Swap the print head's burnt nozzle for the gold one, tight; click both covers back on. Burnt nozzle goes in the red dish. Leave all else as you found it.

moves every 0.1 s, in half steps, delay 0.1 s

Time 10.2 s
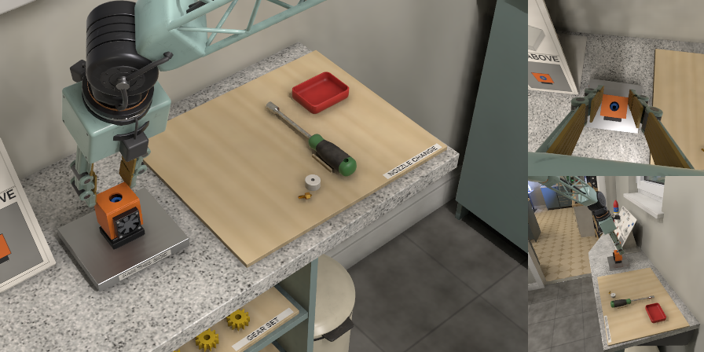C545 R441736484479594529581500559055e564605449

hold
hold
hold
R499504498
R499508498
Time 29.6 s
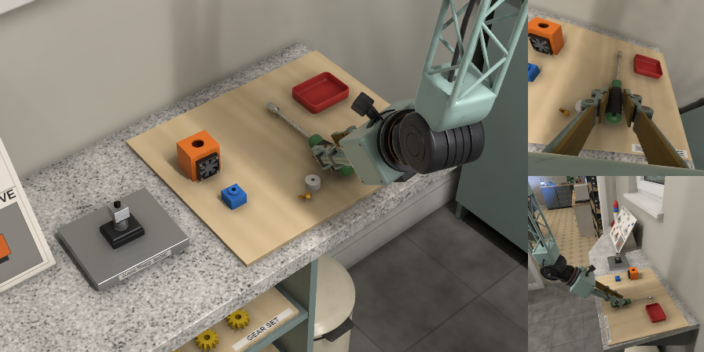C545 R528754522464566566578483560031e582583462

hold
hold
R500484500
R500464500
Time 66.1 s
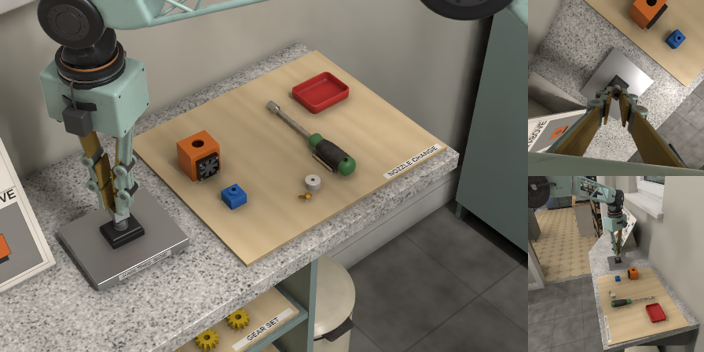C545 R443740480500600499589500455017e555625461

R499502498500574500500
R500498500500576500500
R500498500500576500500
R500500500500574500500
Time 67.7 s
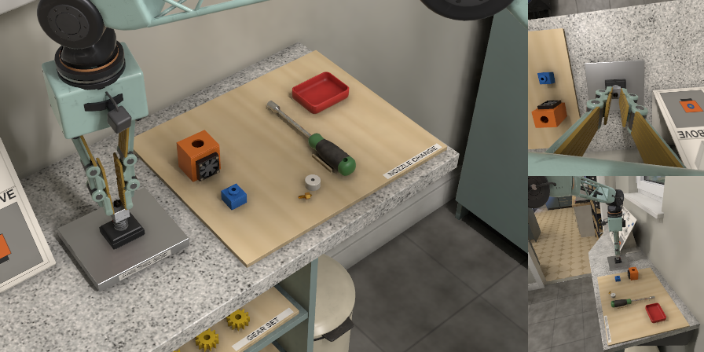C545 R443740480500600500407500464017e555625461

R500500500500574500500
R500500500500574500500
R500500500500576500500
R500500500500576500500
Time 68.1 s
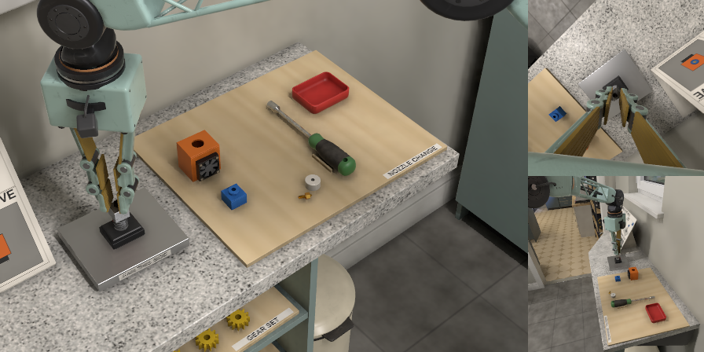C545 R443740480500600500402500520017e555625461

R500500500500574500500
R500500500500572500500
R500498500500560500500
R500500500500542500500
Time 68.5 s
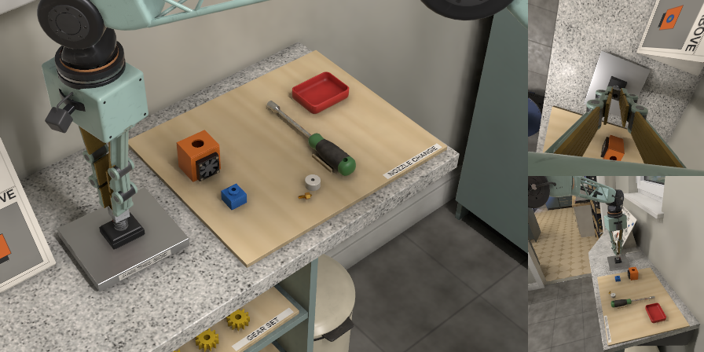C545 R443740480500600500429500570017e555625461

R500500500500522500500
hold
R500500500
R500500500500500500483
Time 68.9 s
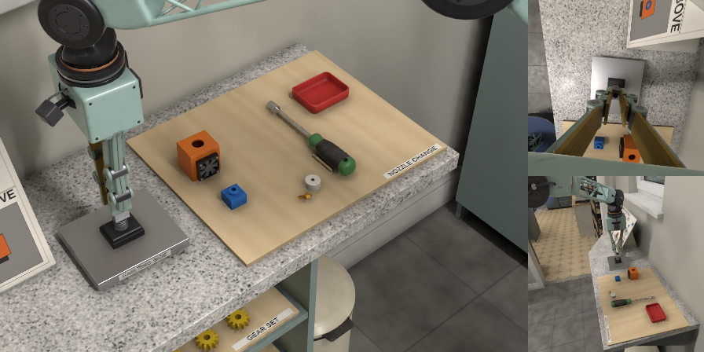C545 R443739480500600500444500583017e555625461

hold
R500500500
hold
R500500500500496500500
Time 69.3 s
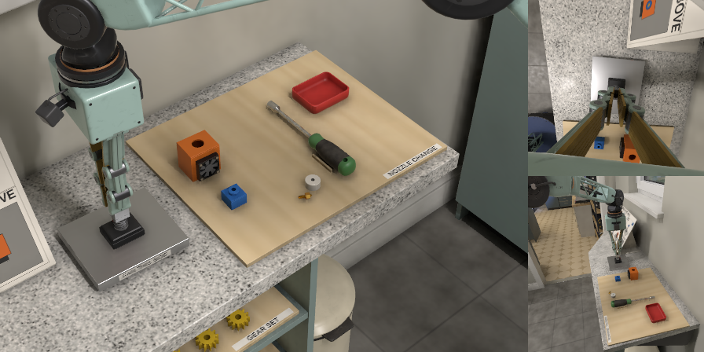C545 R443740480500600500445500583009e556625461

R500500500500478500500
R500500500500458500500
R500500500500440500500
R500500500500430500500
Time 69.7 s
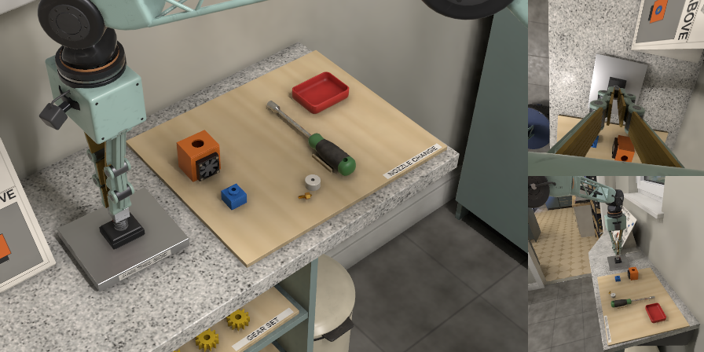C545 R443740480500600500432500573008e555625461

R498500501500426500500
R498500501500426500500
R498500501500424500500
R498500501500424500500
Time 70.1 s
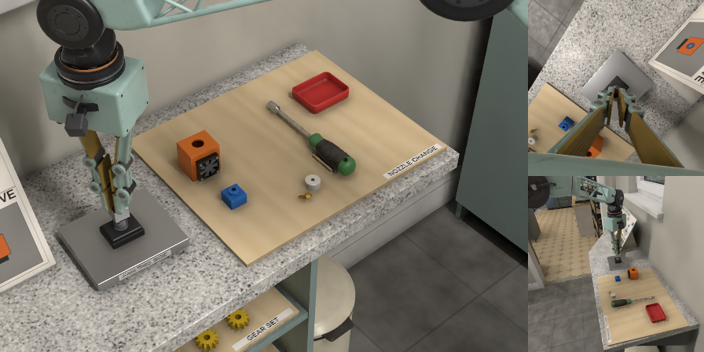C545 R443740479501600500403501526008e555625461

R498500501498426501500
R498500501499426503500
R498500501501424502500
R496500501501424502500
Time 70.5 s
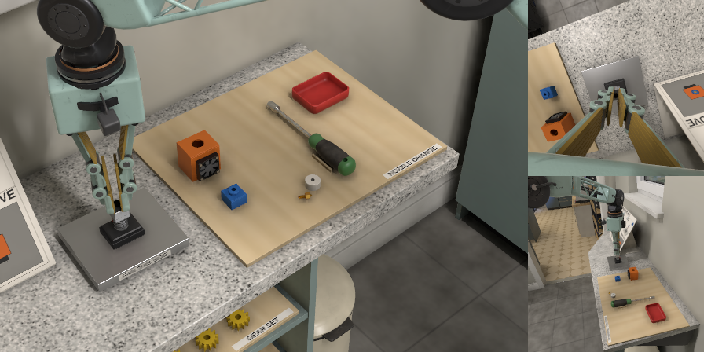C545 R443739480500600499405500470008e556625461

R496500501500424500500
R496500501500424500500
R496500501501424502500
R496500501501426502500
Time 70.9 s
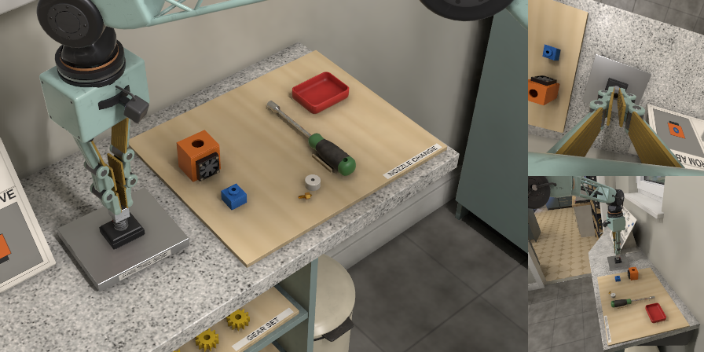C545 R443739480501600499437500422008e555625461

R496500501499426503500
R496500500501424502500
R496500500499424503500
R496500500499424503500
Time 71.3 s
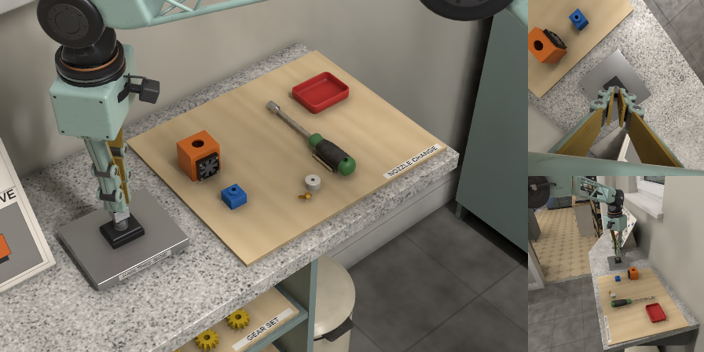C545 R443739480501600500490500401008e555625461

R496500500498426501500
R496500500501426502500
R496500500501424502500
R496500500499424503500
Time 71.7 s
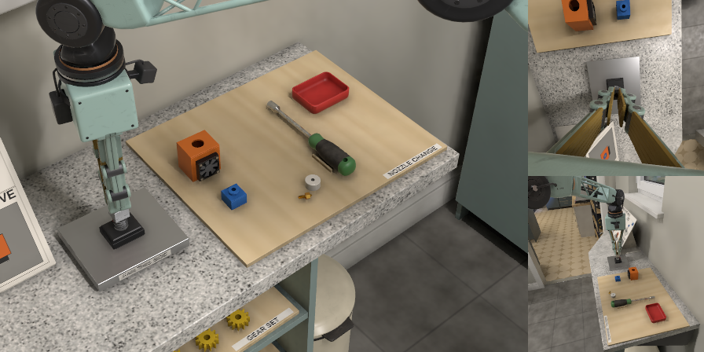C545 R443739480501600500545499411008e555625461

R495500498499426503500
R497500497499424503500
R497502497501424502500
R497502497498426501500
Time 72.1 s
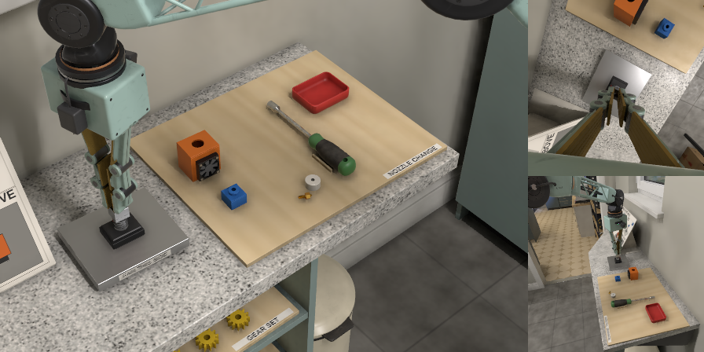C545 R443739480500600500587500450008e555625461

R497502497498424501500
R497502499498424501500
R497502497499424503500
R499502496499426503500
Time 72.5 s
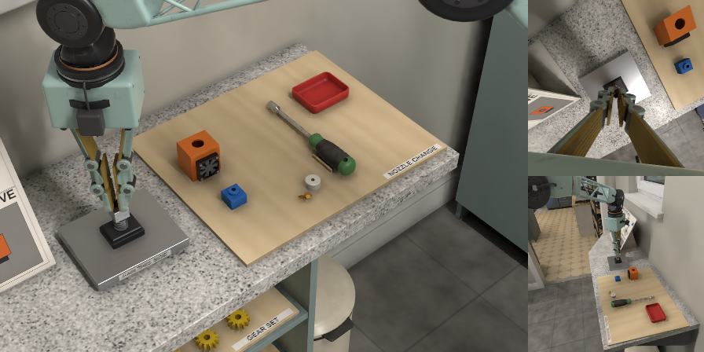C545 R443739480501600500600499506008e555625461

R499502496498426501500
R499502496500424500500
R499502498498424501500
R499502498498428501500
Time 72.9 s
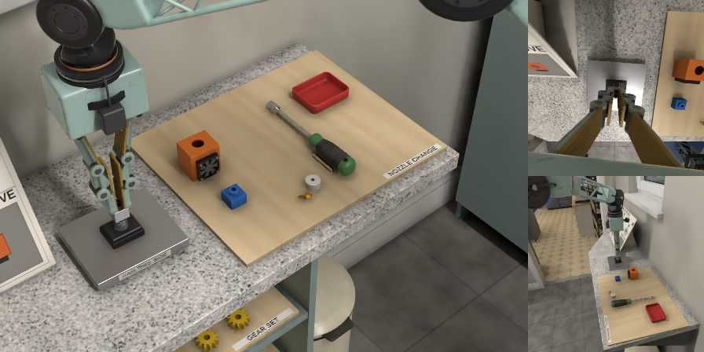C545 R443739480501600500581499559008e555625461

R499502498498440501500
R499502498500458500500
R499502498500478500500
hold
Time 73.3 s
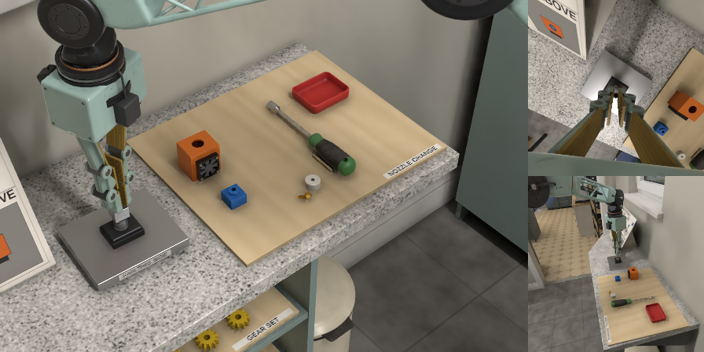C545 R443739480500600500547500588008e555625461

hold
R499502498498500501510
R499502498500500500508
hold
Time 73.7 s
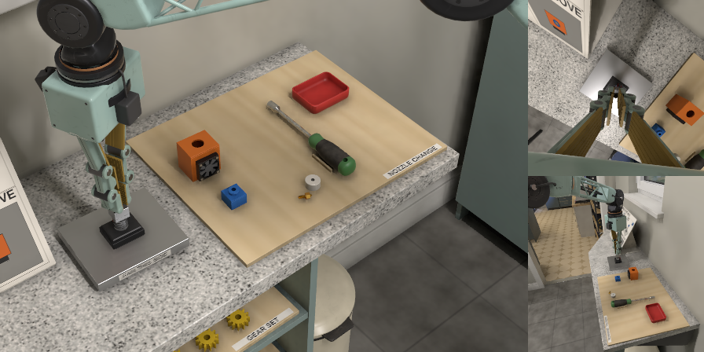C545 R443739480500600500544500590008e555625461

hold
R501500502500504500500
R501498502500522500500
R500500500500542500500
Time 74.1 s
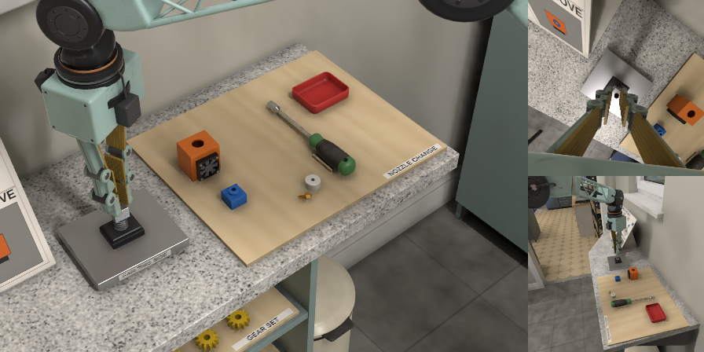C545 R443740480500600500545500590017e555625460

R500500500500560500500
R500500500500570500500
R500500500500574500500
R500500500500576500500
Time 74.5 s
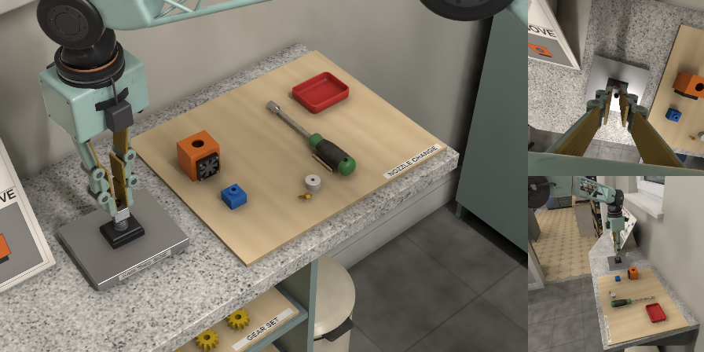C545 R443739480500600500577500564017e555625461

R500500500500576500500
R500500500500576500500
R500500500500576500500
R500500500500574500500
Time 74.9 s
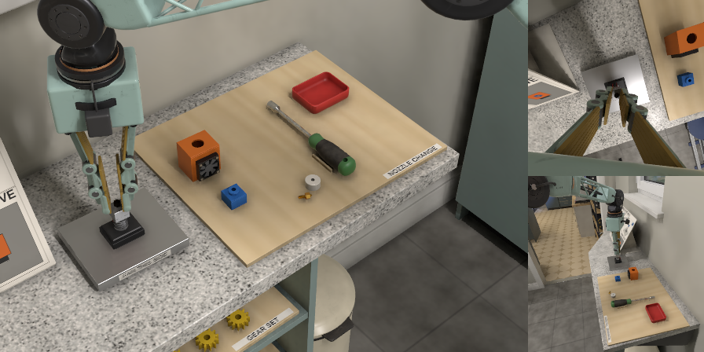C545 R443740480500600500599500511017e555625461

R500498500500574500500
R500500500499576498500
R500500500499576498500
R500502500502574499500
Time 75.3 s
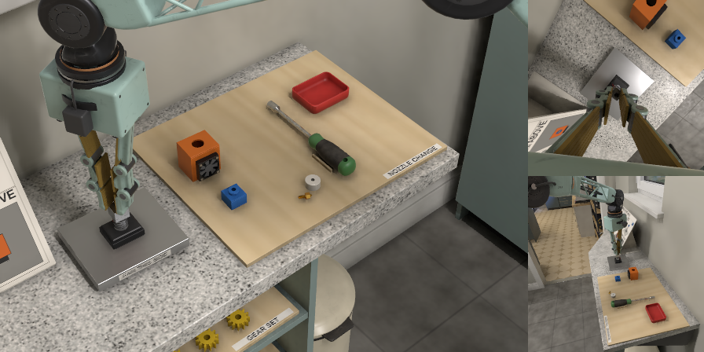C545 R443739480500600499589500455017e555625461

R500500500502574499500
R499500498500576500500
R500500500500576500500
R502500499500574500500
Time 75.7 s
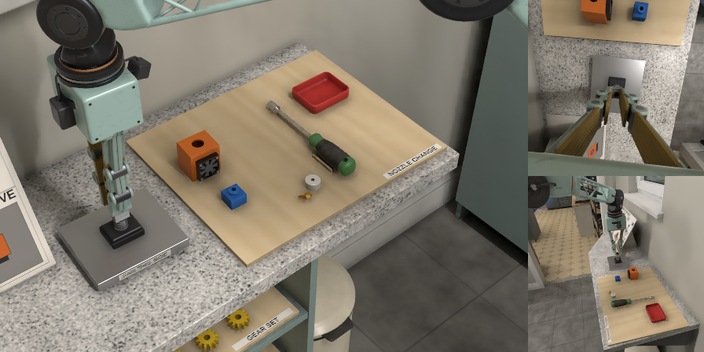C545 R443740480500600500550500414017e555625461

R500500500500574500500
R500500500500576500500
R500500500499576498500
R500500500499574498500
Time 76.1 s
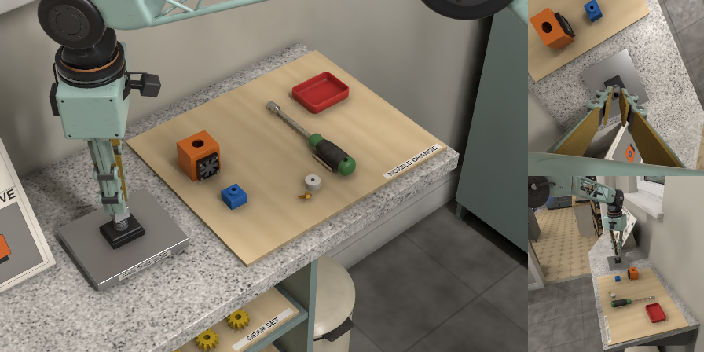C545 R443740480500600500495500400017e555625461

R500500500500574500500
R500500500502576499500
R500498500502576499500
R500502500500574500500
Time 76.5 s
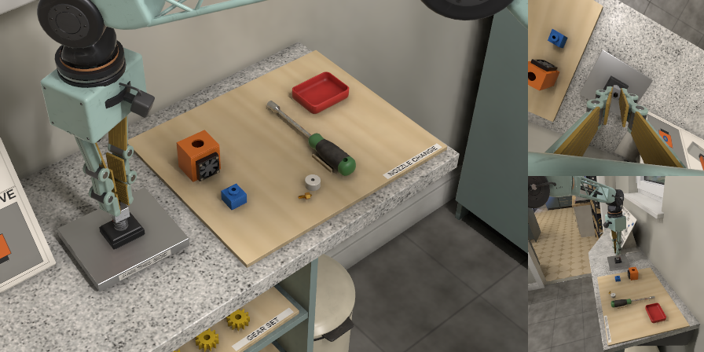C545 R443739480500600500441500419017e555625461

R500500500500574500500
R500500500500576500500
R500502500500576500500
R500498500500574500500
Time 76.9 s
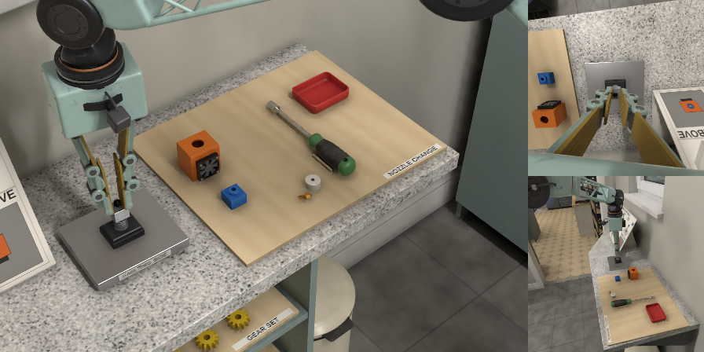C545 R443740480500600500407500464017e555625461

R500500500500574500500
R500500500500576500500
R500500500500576500500
R500500500500574500500
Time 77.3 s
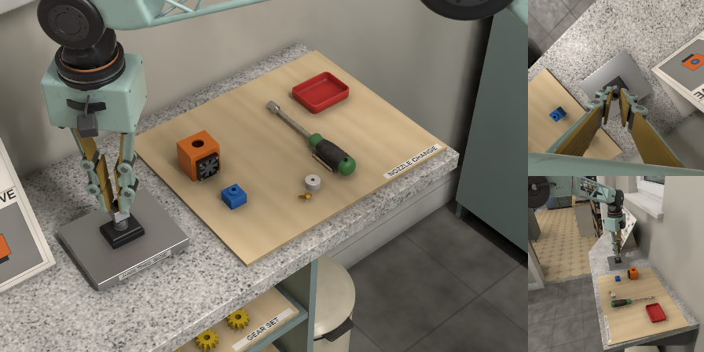C545 R443740480500600500402500521017e555625461

R500500500500574500500
R500498500500574500500
R500500500500560500500
R500502500500542500500
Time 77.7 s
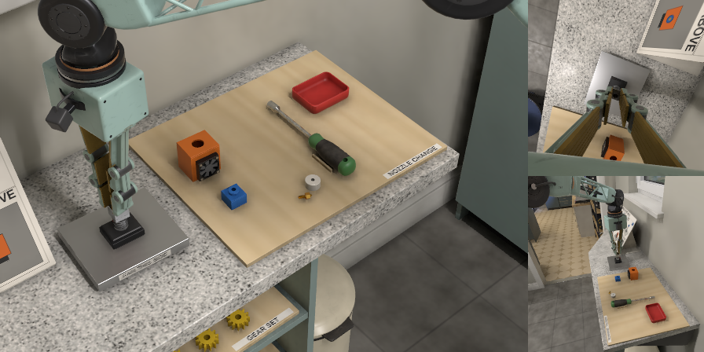C545 R443739480500600500429500570017e556625461

R500500500500522500500
hold
hold
R500500500500498500483
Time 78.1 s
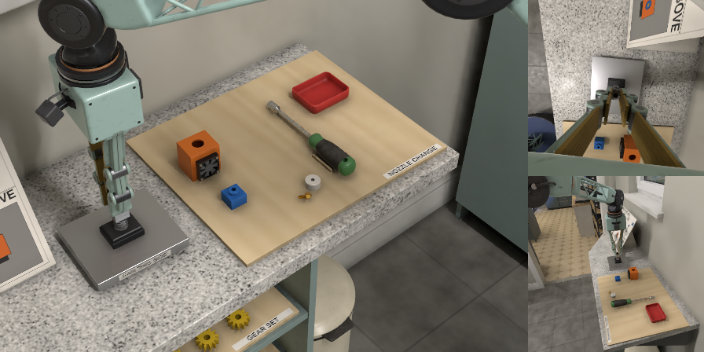C545 R443740480500600500445500583017e556625461

hold
hold
hold
R500500500500496500500
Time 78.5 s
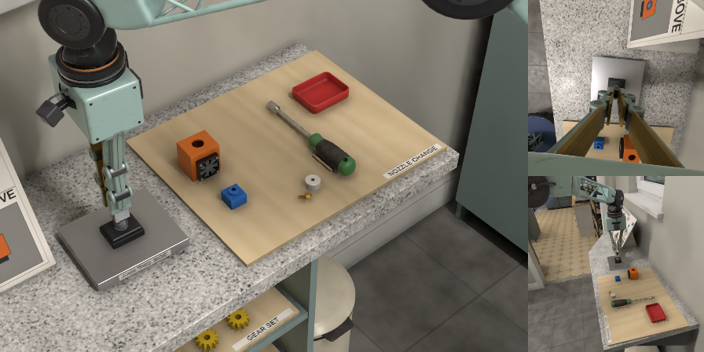C545 R443740480500600500444500583009e556625461

R500500500500480500500
R500500500500460500500
R500500500500440500500
R500500500500428500500
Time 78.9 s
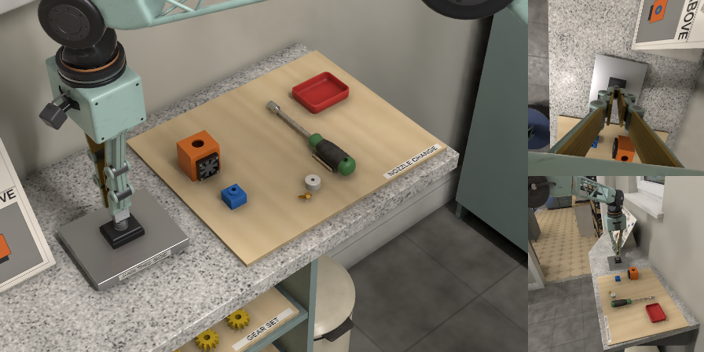C545 R443740480500600500432500573008e555625461

R498500501500426500500
R498500501500426500500
R498500501500424500500
R498500501501424502500
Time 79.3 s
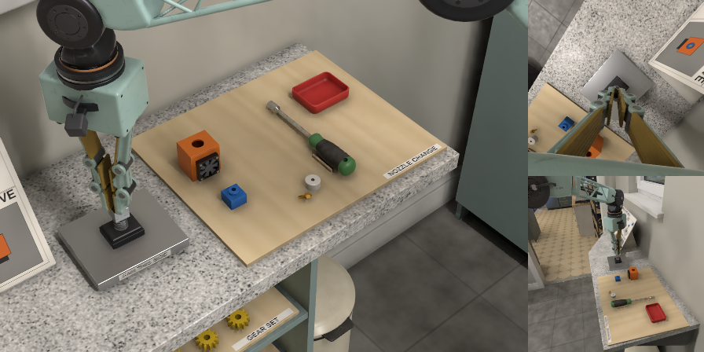C545 R443740479501600500404501526008e555625461

R498500501501426502500
R498500501498426501500
R496500501498424501500
R496500501500424500500
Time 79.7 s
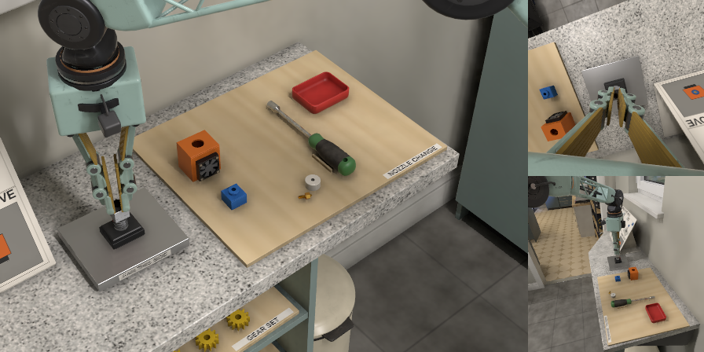C545 R443740479500600500405500469008e555625461

R496500501501424502500
R496500501501424502500
R496500501499426503500
R496500501501426502500
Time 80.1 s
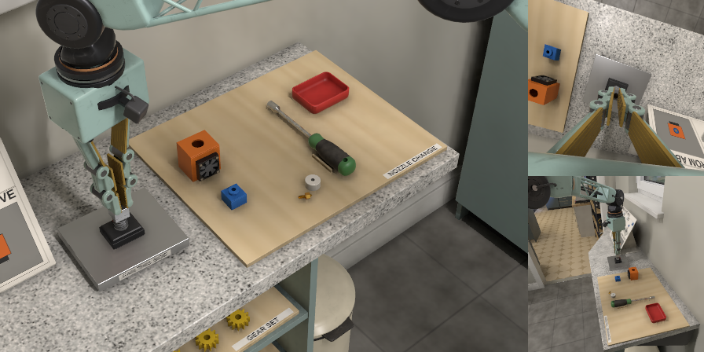C545 R443740480501600499438500422008e555625461

R496500501501424502500
R496500500499424503500
R496500500499426503500
R496500500499424503500
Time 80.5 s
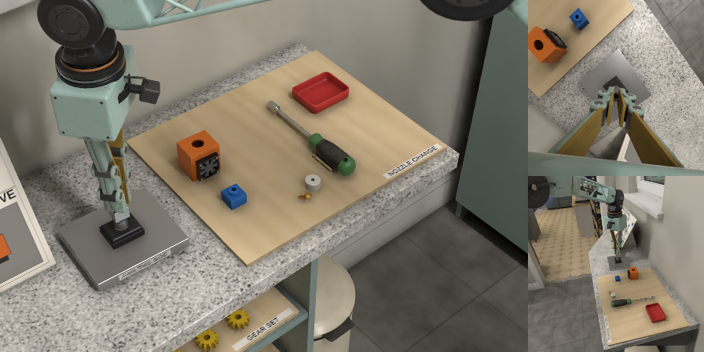C545 R443740480501600500490500401008e555625461

R496500500501424502500
R496500500501426502500
R496500500499424503500
R496500500499424503500
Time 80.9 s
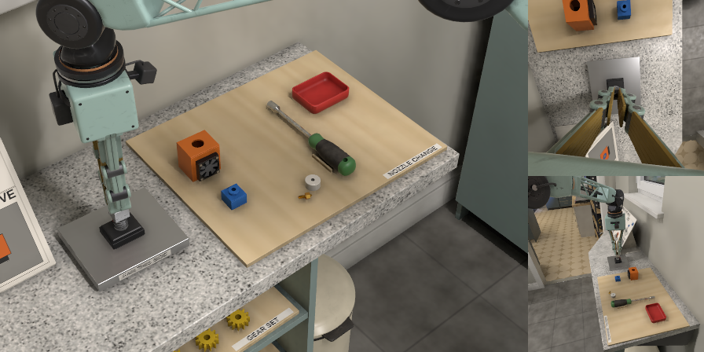C545 R443739480501600500546500411008e555625461

R495500498498426501500
R497500497501426502500
R497500497499424503500
R497500497499424503500
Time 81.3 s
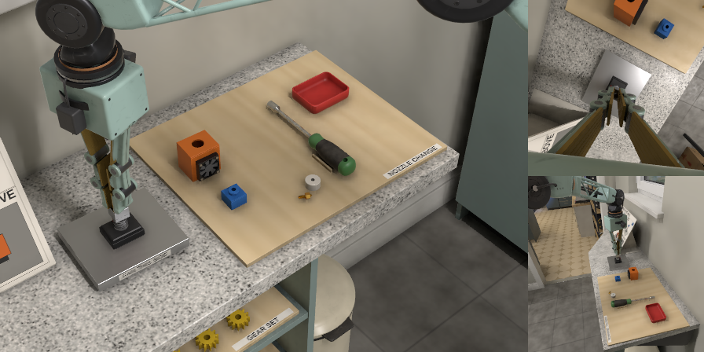C545 R443739480501600500587499450008e555625461

R497500497498424501500
R497500497498426501500
R497500497498424501500
R499500496498424501500
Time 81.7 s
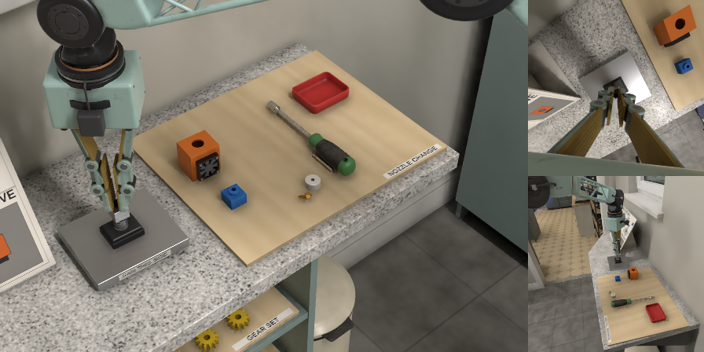C545 R443739480501600500600499506008e555625461

R499500496499426503500
R499500498499426503500
R499500498498424501500
R499500498500426500500
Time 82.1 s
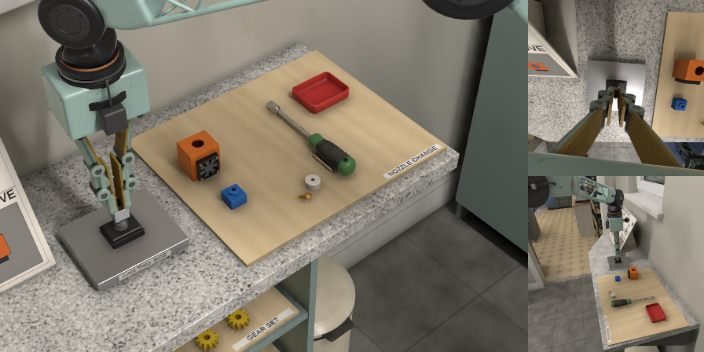C545 R443739480500600500581500559008e556624461

R499500498500440500500
R499500498498458501500
R499500498498478501500
hold
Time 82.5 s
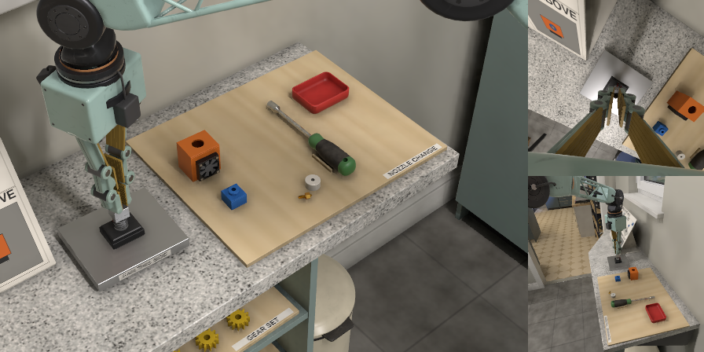C545 R443739480500600500546500589008e555625461

hold
R499500498499500498510
R499500498500500500508
hold
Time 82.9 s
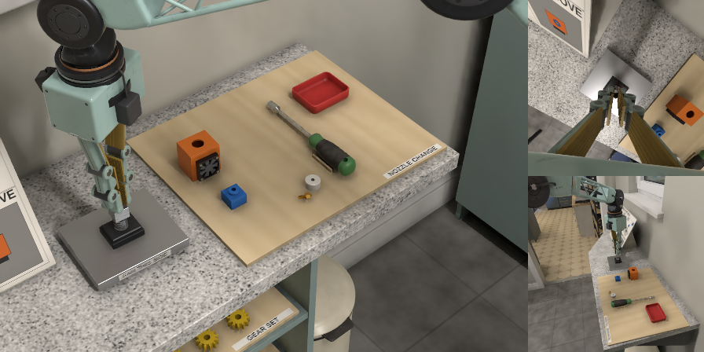C545 R443739480501600500543500590008e555625461

R500500500
R501502502500504500500
R501500502500522500500
R500500500500542500500
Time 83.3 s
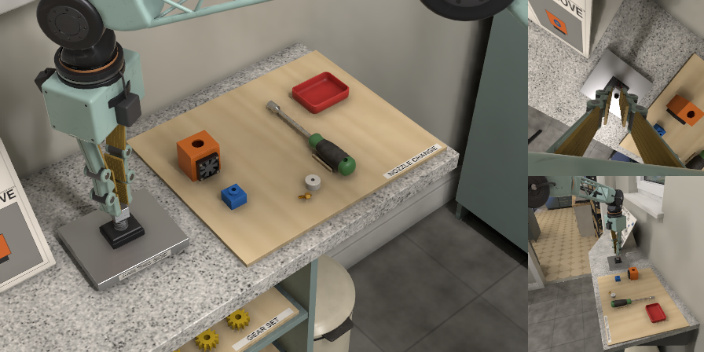C545 R443740480500600500544500590017e555625460

R500500500500560500500
R500500500500570500500
R500500500500574500500
R500500500500576500500
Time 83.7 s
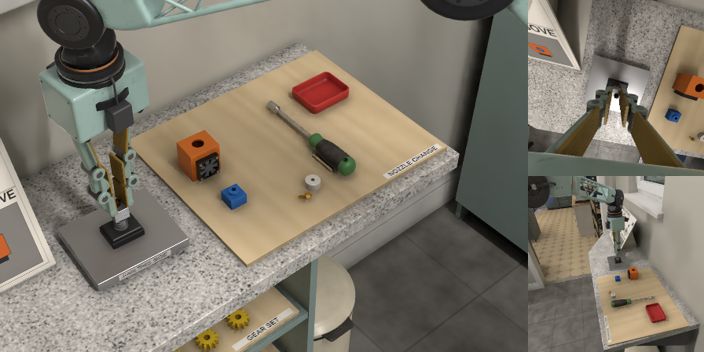C545 R443739480500600500577500564017e555625461

R500500500500576500500
R500500500500576500500
R500500500499576498500
R500500500499576498500
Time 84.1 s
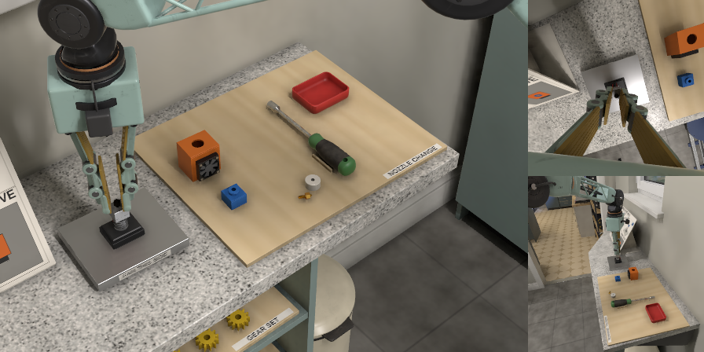C545 R443739480500600500599500511017e555625461

R500500500500574500500
R500500500500574500500
R500500500502576499500
R500502500502576499500
